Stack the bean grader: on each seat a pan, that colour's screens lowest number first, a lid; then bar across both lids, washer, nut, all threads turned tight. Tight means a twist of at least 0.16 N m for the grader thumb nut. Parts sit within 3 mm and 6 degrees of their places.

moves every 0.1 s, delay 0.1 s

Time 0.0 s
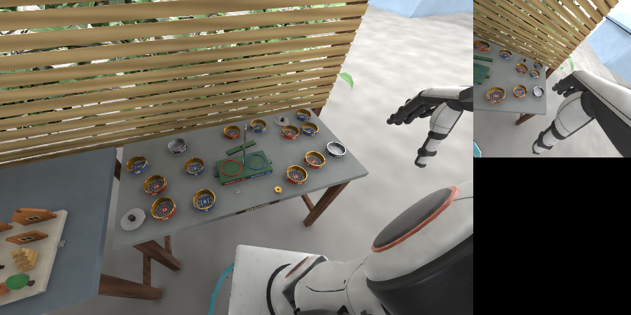C551 R621592343500600499512501599136t521485675i530648677m506649678r482650673l460647646e536530251

hold
B501498505
B504492517
B507485532
B511478546
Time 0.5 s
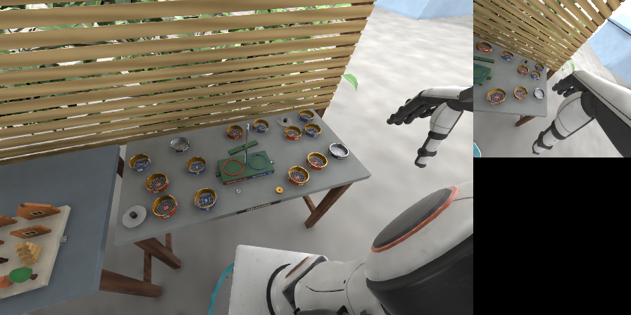C551 R621592343500600500512500599136t521484675i530648677m506649678r482650673l460647646e536530251

B514473558
R501500501 B516470566
B516469568
B516470566
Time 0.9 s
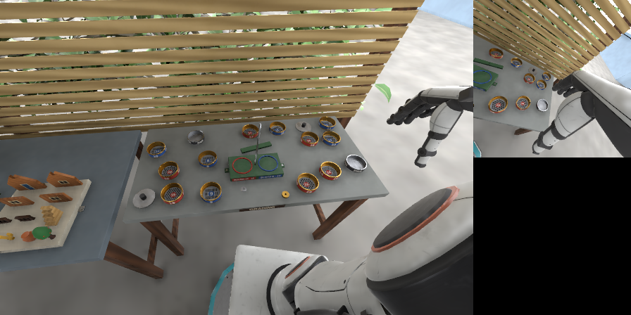C551 R621592343500600500512500599136t521484675i530648677m506649678r482650673l460647646e535530251

B515473560
B513477552
B509483538
B505490523
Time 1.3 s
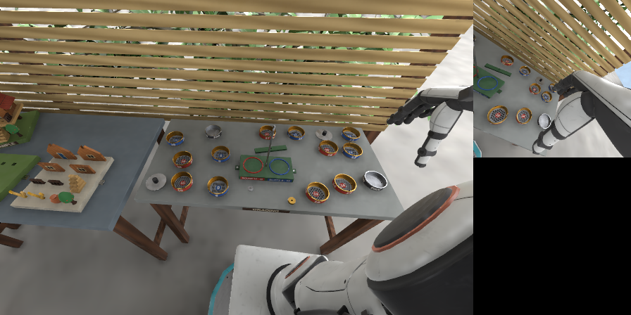C551 R621592343500600499512501599136t521484675i530648677m506649678r482650673l460647646e535530251

hold
hold
hold
hold
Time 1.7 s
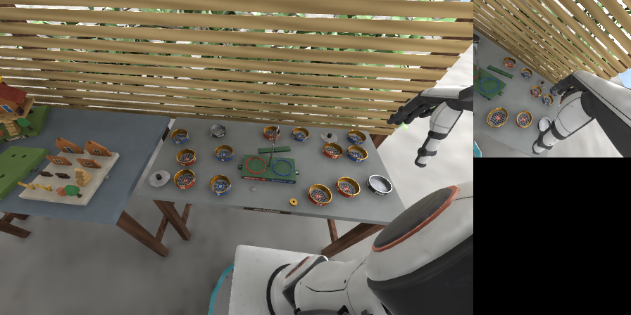C551 R621592343500600499512501599136t521484675i530648677m506649678r482650673l460647646e537530251

hold
hold
Ri501500500r500493501l500499500
Ri502500500m501500500r500461498l502479508
Ri503500500m503500500r502417467l507436502
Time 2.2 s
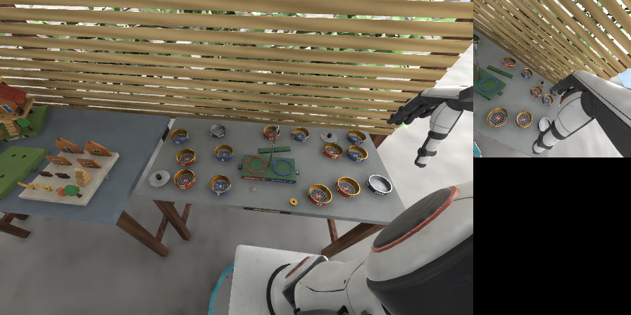C551 R621592343500600499512501599136t521485675i530648677m506649678r482645673l460645647e536530251

Rr503419431l510413468
Rm502500500r502455431l507435435
Rr501492459l502474443
Ri501500500r501500486l500499470
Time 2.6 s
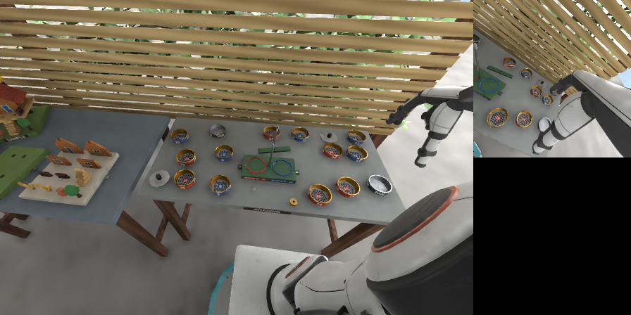C551 R621592343500600499512501599136t521484675i533648677m509649678r485557604l470553603e536530251

Rr501499494l501500494
R501502500t500504501i500493501m500496500r501499496l501501495
R504507501500501500500t500510501i500492501m500490500
R509516503500502500500t500508501i500493500m500490500r500500499
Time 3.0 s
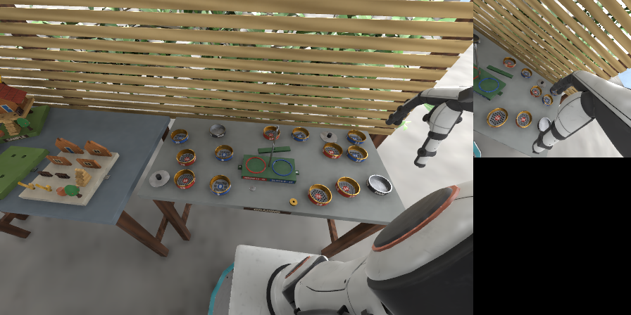C551 R621593343500600499512501599136t521487676i533644678m509647678r486557594l470555586e537530251

R515528505500503501500t500506500i500496500m500495500
R520539507500503501500t500503500i500498500
R524545508501504501500t500501500m500499500
R525546509501505501500
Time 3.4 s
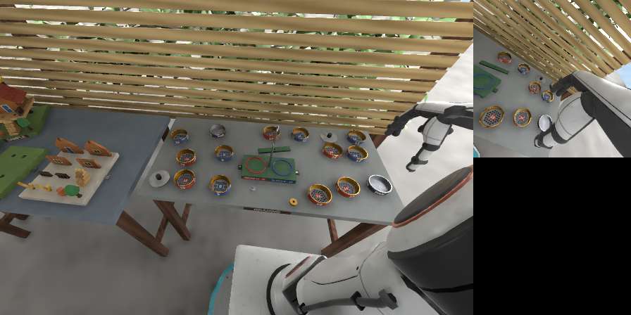C551 R628606345498600499517501599122t522495676i533638678m509639678r486557594l470555585e542530255

R525547508501505501500
R525547508501504502500
R526546508502505502500
R526546508502505501500
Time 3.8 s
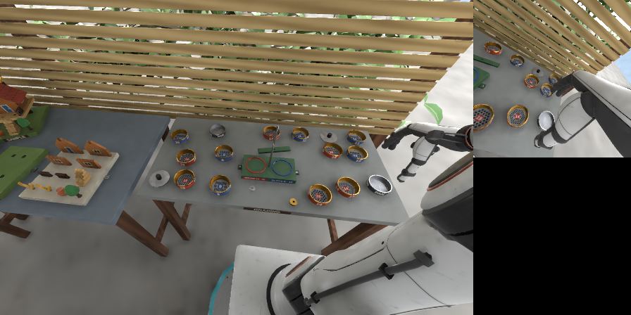C551 R639627349494600500523502597122t522495676i533638678m509639678r486557594l470555585e555531263

R525546508502505501500
R525547508502505501500
R525547508501505501500
R524544508501504500500
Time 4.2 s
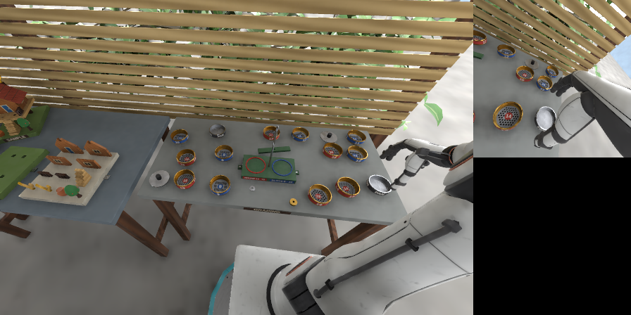C551 R650648353490599502530501595122t522495676i533638678m509639678r486557594l470555585e570535271

R521538507501504499500
R517530505501504499500
R511519504
R506510502501501498500
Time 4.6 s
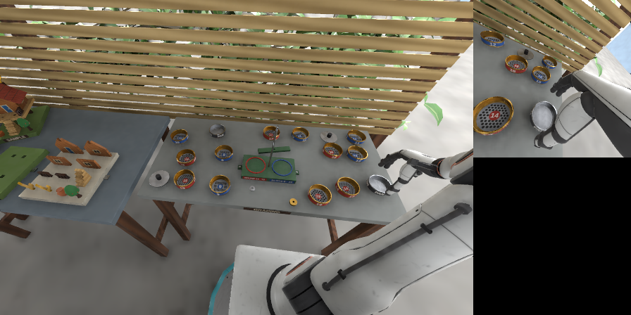C551 R658664356489599503535501594122t522495676i533638678m509638678r486557594l470555585e582542278

R502503500
hold
hold
hold
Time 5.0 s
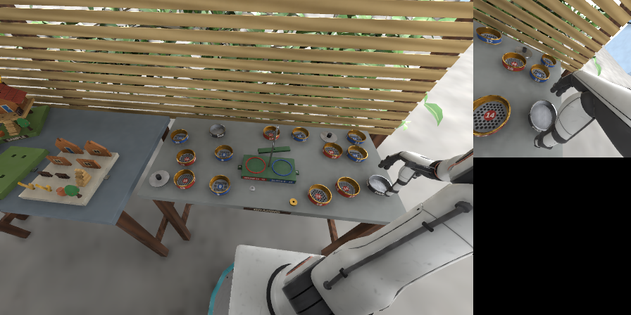C551 R659665356490599504536500593122t522495676i533638678m509638678r486557594l470555585e584543279

hold
R499499500
R498498500
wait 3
R499506499t500505500i500495500m500496500
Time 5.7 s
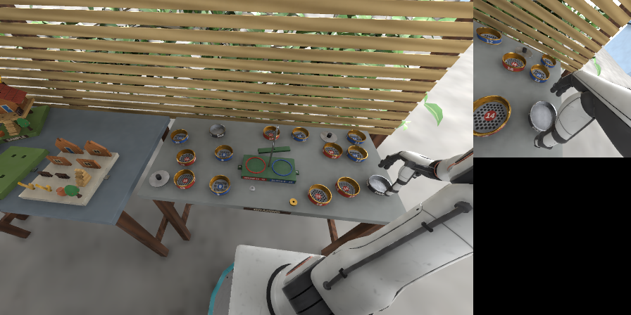C551 R659665356490599504536500593122t522495676i533638678m509638678r486557594l470555585e584543279

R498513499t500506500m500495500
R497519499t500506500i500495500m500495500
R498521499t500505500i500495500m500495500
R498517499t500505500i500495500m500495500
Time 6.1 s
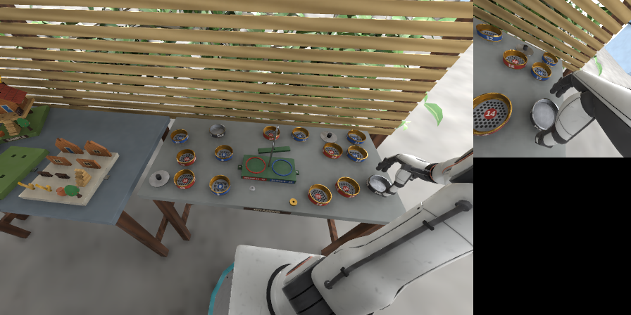C551 R659670356490599503535500594111t522500677i533633678m509634678r486557594l470555585e586545280

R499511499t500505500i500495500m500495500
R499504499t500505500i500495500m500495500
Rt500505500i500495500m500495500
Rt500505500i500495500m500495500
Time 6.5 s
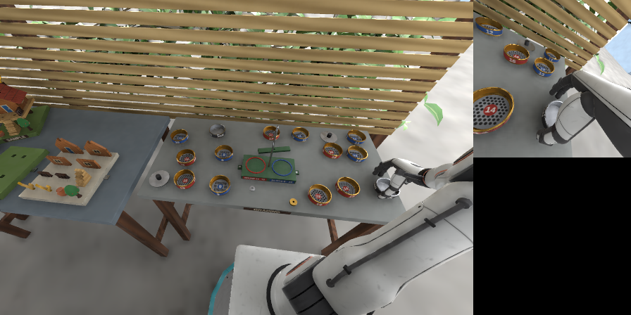C551 R658676356490599504536500593099t522506677i533627678m509628678r486557594l470555585e588546281

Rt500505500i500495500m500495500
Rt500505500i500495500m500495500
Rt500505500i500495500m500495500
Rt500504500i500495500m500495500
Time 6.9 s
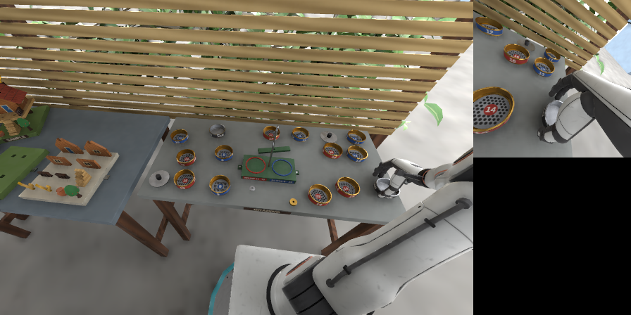C551 R658676356490599504536500593087t522512677i533620678m508621678r486557594l470555585e588546281

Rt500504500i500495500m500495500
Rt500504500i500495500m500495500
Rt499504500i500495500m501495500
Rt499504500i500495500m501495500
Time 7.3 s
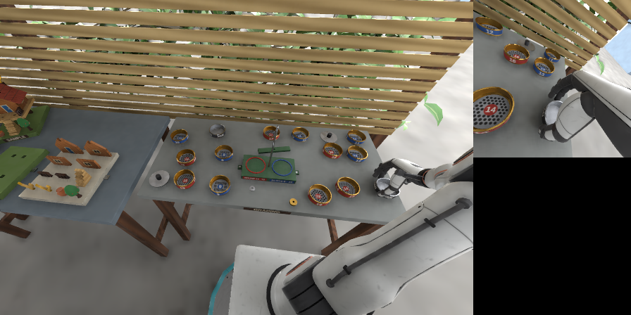C551 R658676356490599504536500593076t522517677i533614678m508615678r486557594l470555585e588546281

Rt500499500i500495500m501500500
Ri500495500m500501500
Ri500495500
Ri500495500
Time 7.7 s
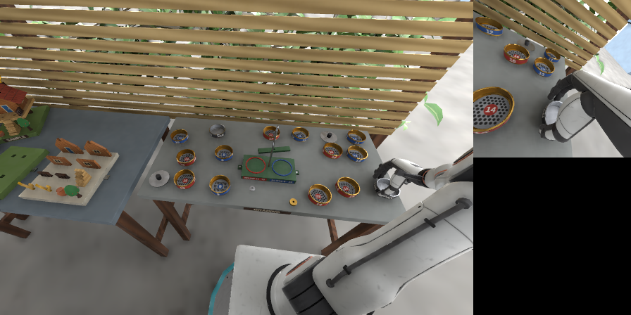C551 R658676356490599504536500593072t521517677i533608678m510614678r486557594l470555585e588546281

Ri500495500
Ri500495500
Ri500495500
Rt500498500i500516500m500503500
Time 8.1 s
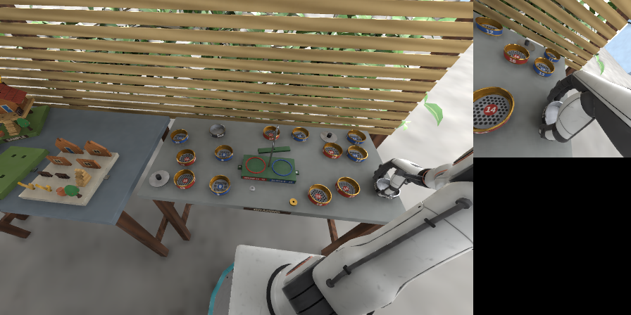C551 R658676356490599504536500593069t521517677i533601678m509615678r486557594l470555585e588546281

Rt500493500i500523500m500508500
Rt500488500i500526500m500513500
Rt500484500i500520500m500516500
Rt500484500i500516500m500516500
